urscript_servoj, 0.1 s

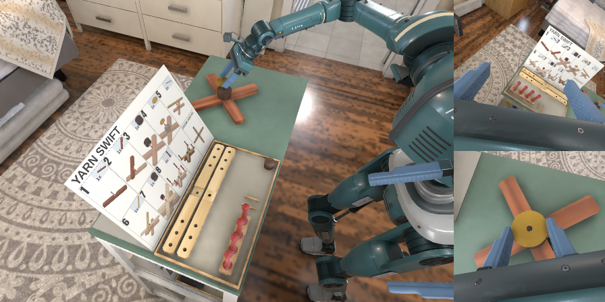R joints 66 71 -78 94 -107 46 15, 554 -397 98, 55 11 -82, 21 -98 1, 49. L joints 40 90 22 141 -85 87 62, 335 298 463, 86 -9 -50, 1 -98 20, 110. Torso joints 444. Base. Camera 523 434 777, 1 -60 -80, -100 -5 2
servoj([1.1496, 1.2432, -1.3573, 1.6437, -1.8735, 0.8086, 0.2611]) # right
rq_move(141) # right
servoj([0.6991, 1.5763, 0.3762, 2.4645, -1.4887, 1.5117, 1.0801]) # left
rq_move(0) # left
set_torso([0.444])
set_base([0.000, 0.000, 0.0000])

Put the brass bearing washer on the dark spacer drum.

servoj([1.1429, 1.2511, -1.3592, 1.6568, -1.8815, 0.8021, 0.2709]) # right
rq_move(150) # right
